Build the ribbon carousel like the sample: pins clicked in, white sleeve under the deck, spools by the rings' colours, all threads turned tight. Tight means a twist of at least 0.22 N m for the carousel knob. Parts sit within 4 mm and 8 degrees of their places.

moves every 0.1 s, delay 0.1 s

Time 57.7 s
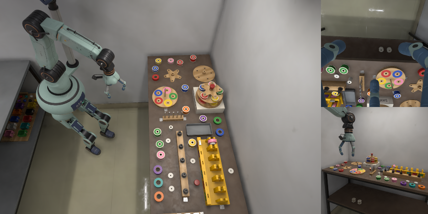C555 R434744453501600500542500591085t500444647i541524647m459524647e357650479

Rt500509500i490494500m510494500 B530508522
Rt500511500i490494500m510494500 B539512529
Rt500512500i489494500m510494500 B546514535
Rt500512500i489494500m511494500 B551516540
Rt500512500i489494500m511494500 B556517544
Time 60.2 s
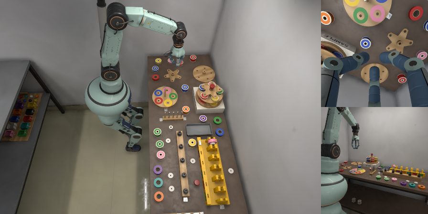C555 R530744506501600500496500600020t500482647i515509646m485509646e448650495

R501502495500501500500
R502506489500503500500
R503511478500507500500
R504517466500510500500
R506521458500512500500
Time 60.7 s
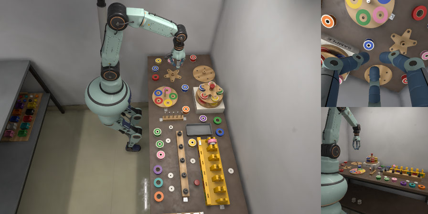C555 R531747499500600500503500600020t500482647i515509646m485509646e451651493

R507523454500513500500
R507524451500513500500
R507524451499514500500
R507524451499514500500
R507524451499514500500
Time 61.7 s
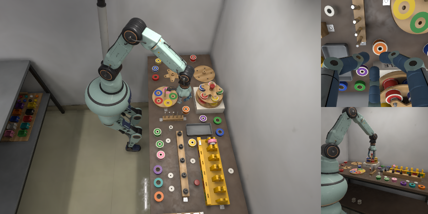C555 R538774447499600501552500586020t500482647i515509646m485509646e473663476

R503518484499504499500
R501512493499502500500
R501507498
R500503500
hold
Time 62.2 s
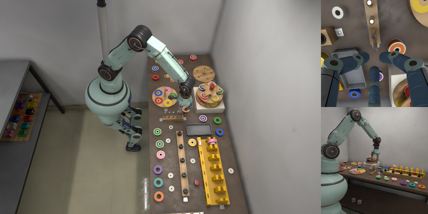C555 R539781440500600500557500582020t500482647i515509646m485509646e477666473

hold
R499504501
R499509501
R499516502
R499521502
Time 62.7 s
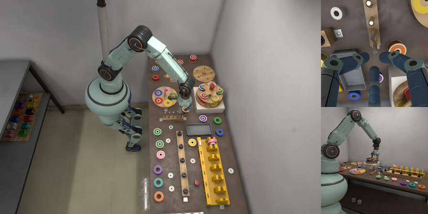C555 R539784440500600500557500582020t500482647i515509646m485509646e478668472

R499519501
R499516500
R500510500
R500505500
R500502500
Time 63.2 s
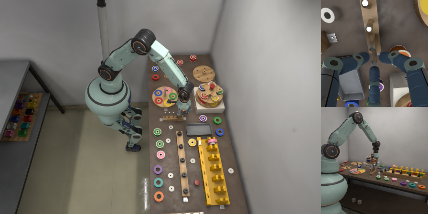C555 R538792441500600500557500582020t500482647i515509646m485509646e481670471

hold
hold
Rt500505500i496498500m504498500
R500501500
Rt500505500i496498500m504497500
Rt500505500i496497500m504497500
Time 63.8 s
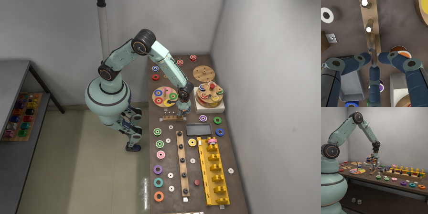C555 R538793441500600500557500582013t500486647i513507647m488507647e482671471

Rt500505500i496497500m504497500
Rt500505500i495497500m505498500
Rt500503498i495498497m505498497
Rt500509494i488493492m512493492
R500500500t500514491i482490487m518489487
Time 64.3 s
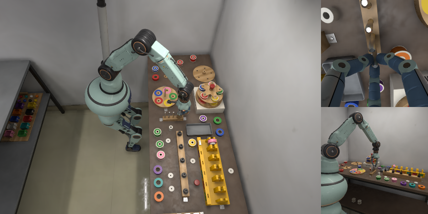C555 R538792441500600500557500582006t500490647i510506647m491505647e481671471

R500495500t500515491i482489487m518489487
R500488500t500514492i482490488
R499480503m518490488
R496475508
R491478523
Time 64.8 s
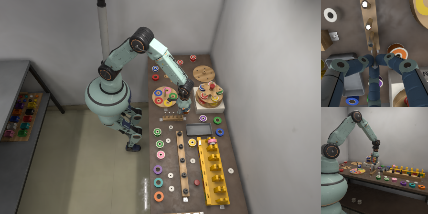C555 R537785442500600500557500582004t500490646i509505646m491505646e477667473

R485486539
R481494548
R480499551
R480501551500501500500
R480500551
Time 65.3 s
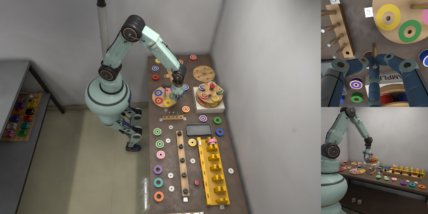C555 R528781468500600499557500582004t500490646i509505646m491505646e467658485

R480500552
R480500550501500501500
R482501547
R484503542
R488507532
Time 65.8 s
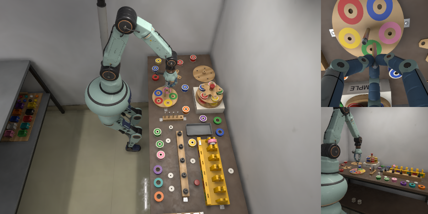C555 R517782494500600499558500582004t500490646i509505646m491505646e459654493

R492510521
R497509509
R500506503
R500503500500501500500
hold
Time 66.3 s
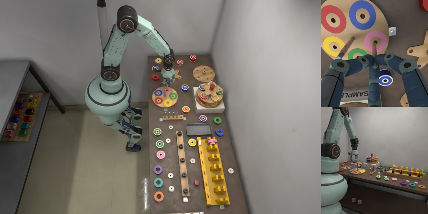C555 R515785500500600500558500581004t500490646i509505646m491505646e461655495

hold
R501503501
R502505502501500500500
R502505502
R501504502
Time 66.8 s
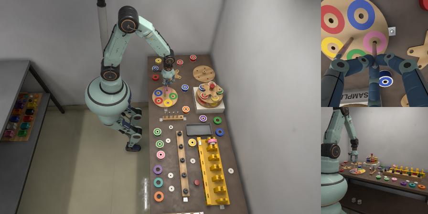C555 R516787501500600501558500581004t500490646i509505646m491505646e462656495

R500502501
R500501500
R500503500
R500506500
R500506500
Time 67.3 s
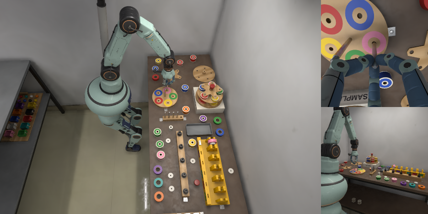C555 R516789501500600501558499581004t500490646i509505646m491505646e464656496

R500504500
R500502500
hold
R500501500
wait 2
R500503500
R500506500
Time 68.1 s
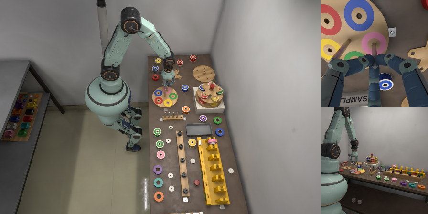C555 R516790501500600501558499581004t500491646i509505646m491505646e465657496

R500509500
R500510500
R500509500
R500507500t500513493i483489488m518491488
hold
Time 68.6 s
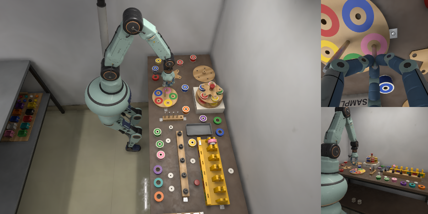C555 R516793501500600501558499581004t500491646i509505646m491505646e467658496

hold
R500504500
R500502500t500510495i487492492m514493492
R500502500t500503499i495497498m505497498
R500501500t500499500i501500500m499500500
Rt500497500i502501500m497501500
Rt500496499i503502499m497502499
hold
Rt500498500i502501500
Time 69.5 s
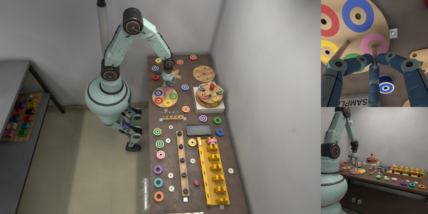C555 R516793501500600501558499581011t500487646i512507646m488506646e467658496

R500499500t500498501m498501501
R500495500t500498501i501501501m498501501
R500489500i501501501m498501501
R500480497i501501501
R502474491t500499500
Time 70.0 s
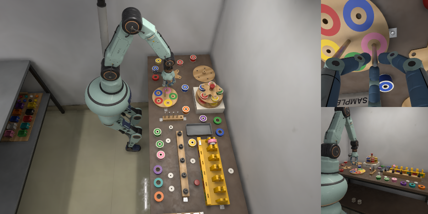C555 R516790501500600501558499581016t500484646i514508646m486508646e463656495

R506477475
R511484460500499500500t500498500i501501500m499501500
R513491452
R514494448
R514495448i501500500
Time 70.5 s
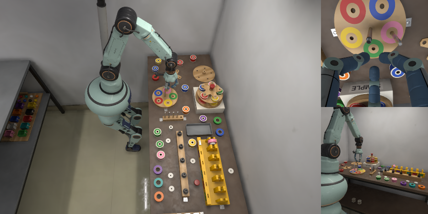C555 R521780482500600501558499582019t500482646i515509647m485509646e461655489

R514496448
R513496448
R513496448499499500500
R512497452
R511499458
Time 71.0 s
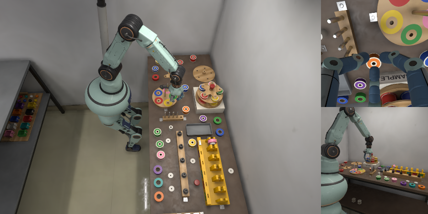C555 R528778453500600501557499582020t500482646i516509647m485509646e468659479

R508504469
R506508480
R503508490
R501506497
hold
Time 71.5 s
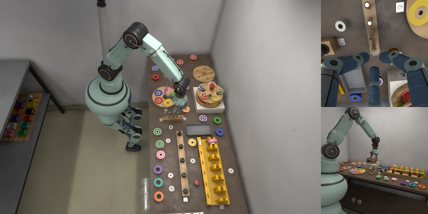C555 R531780440500600501557500582020t500482646i516509647m485509646e472663474

hold
hold
R500504500
R500509500499500500500
R500516500
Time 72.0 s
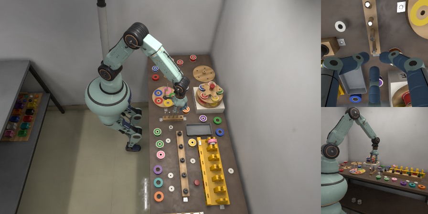C555 R531782441500600500557500582020t500482646i516509647m485509646e473664474

R500521500
R500520500
R501516500
R500510500
R500506500
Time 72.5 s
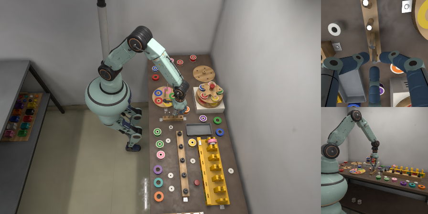C555 R531792441500600500557500582020t500482646i516509647m485509646e478667472

hold
hold
hold
Rt500505500i496497500m504498500
R500501500
Rt500505500i495497500m504498500
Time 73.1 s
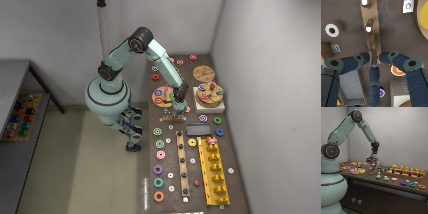C555 R531793441500600500557500582014t500485646i513507647m487508646e478668471

Rt500505500i495498500m504498500
Rt500505500i495498500m504498500
Rt500505500i495497500m504497500
Rt500503498i495497497m505497497
Rt500508495i488493491m512493492
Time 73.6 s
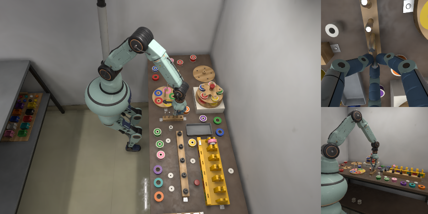C555 R531792441500600500557500582007t500489647i510506648m490506647e478668471

R500500500t500513491i481489486m518489487
R500495500t500514492
R499488501
R498480503
R495474507
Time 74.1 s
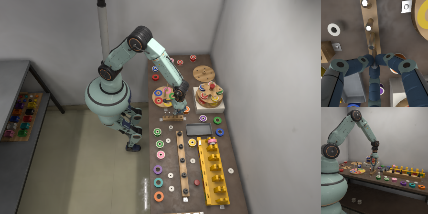C555 R531788441500600499557500582004t500490646i509505646m491505646e475665473

R487479521
R479487535
R475495543
R472498547
R471500548
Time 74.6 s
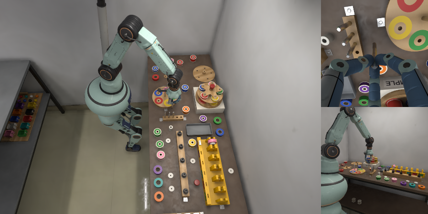C555 R520781460500600499557501582004t500490646i509505646m491505646e463656483

R471500547
R472500547
R472501546
R474502544501501501500
R477503539
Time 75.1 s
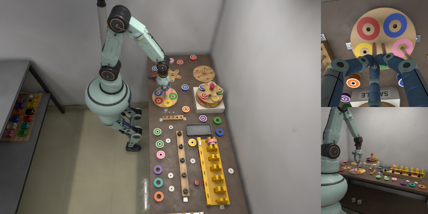C555 R504781485500600499557501582004t500490646i509505646m491505646e450651492

R483507529
R489510519
R495509509
R499506502500500500500
R500503500
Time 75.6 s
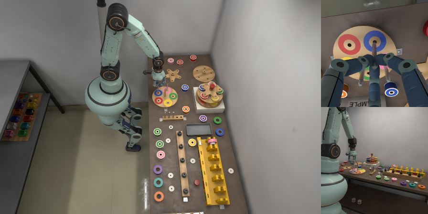C555 R499785494500600499558501582004t500490646i509505646m491505646e450651493

hold
hold
R500504501501500500500
R501507501501500499500
R501509500
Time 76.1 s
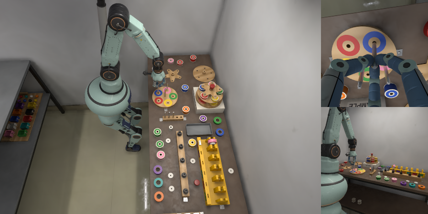C555 R499787495500600500558500582004t500490646i509505646m491505646e451651493

R501509500
R501507501
R500505500
R500503500
hold
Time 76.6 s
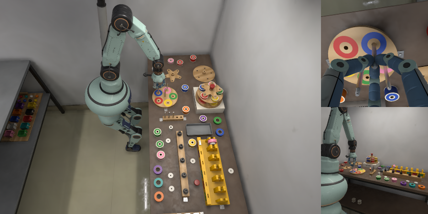C555 R499791495501600500558499582004t500490646i509505646m491505646e455652494

hold
R500503500
R500506500
R500508500
R500510500
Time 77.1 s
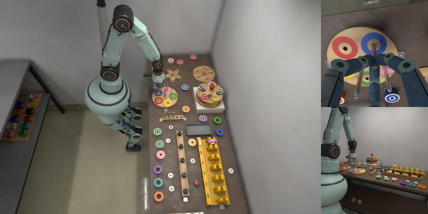C555 R499792495501600500558499582004t500490646i509504646m491505646e457653494

R500509500
R500507500i482491489m517490488
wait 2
R500505500
R500503500t500510495i486492492m513492493
R500502500t500503499i495497498m505497498
R500501500t500499500i501500500m499500500
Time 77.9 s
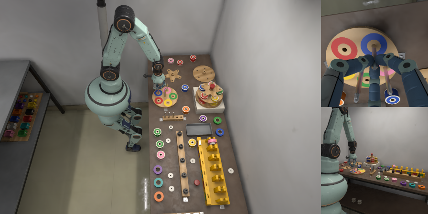C555 R499793495501600500558499582005t500490646i509505646m490506646e457653494

Rt500497500i503501500m498501500
Rt500496499i503502499m497502499
hold
R500500500
R500499500t500498501i502502501m499501501
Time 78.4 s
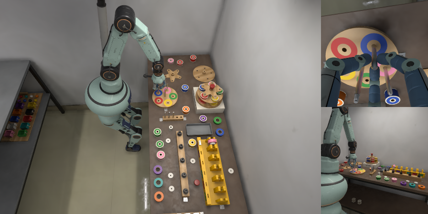C555 R499793495501600500558499582013t500486645i512507645m487508645e458654494

R500495500i502502501m499501501
R500489500t500498501
R501478498m499500501
R503469493i501500500
R509471479
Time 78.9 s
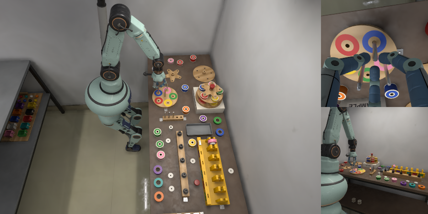C555 R500784494501600500557499582017t500483646i514508646m486508647e448650493

R516478465t500499500i502501500m499501500
R521488457
R522496453
R522499452m499500500
R523499451499499500500
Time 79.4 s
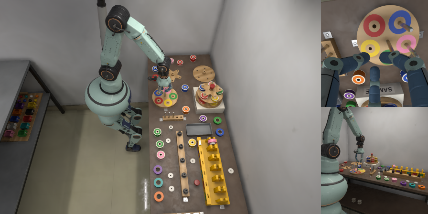C555 R511777470501600501558499582020t500483646i516509646m485509647e453652488

R522499452
R522499452
R521500455
R518502461
R513506471
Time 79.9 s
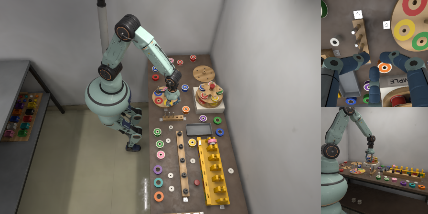C555 R522777445500600501557499582020t500482646i516509646m484509647e464658478

R509510482
R504509491500500500500
R501506498
hold
R500501501
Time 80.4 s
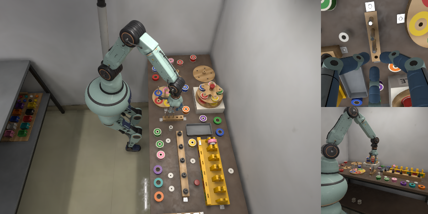C555 R524781440500600501557499582020t500482646i516509646m484509647e468661475

hold
hold
R500504500
R500508500
R500516500499500500500
R501522500
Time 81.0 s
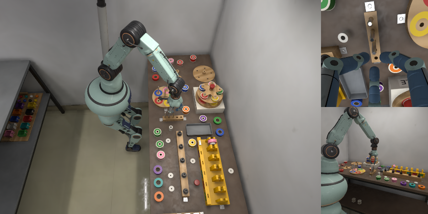C555 R524784440500600500557500582020t500482646i516509646m484509647e470662474

R501521500
R500516499
R500509499
R499505500
R500502500
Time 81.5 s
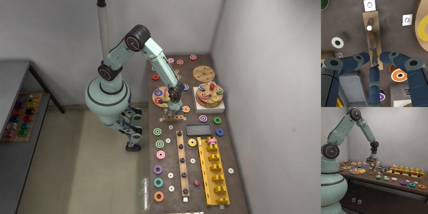C555 R524792440500600500557500582020t500482646i516509646m484509647e475665472

hold
R500500500
hold
Rt500504500i496498500m504498500
hold
R500501500t500504500i496498500m505497500
Rt500504500i496498500m505497500
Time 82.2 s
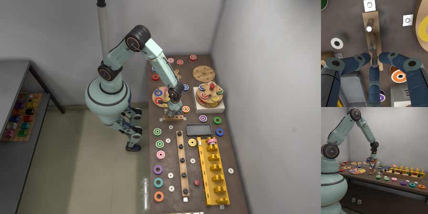C555 R524793440500600500557500582013t500486646i513508646m487507647e475665472

Rt500504500i496498500m505497500
Rt500504500i496497500m505497500
Rt500502499i497498498m504498498
Rt500507496i490494494m511494493
Rt500513493i483490489m517490488
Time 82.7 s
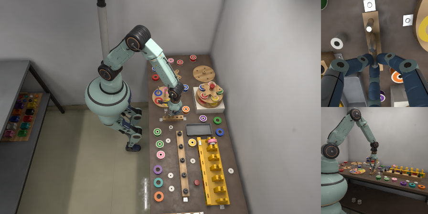C555 R524793440500600500557500582007t500489647i511506647m491505647e475665472

Rt500514492i481489488m518489487
R500495500i482490488
R500489501m518490488
R500481502
R500476507
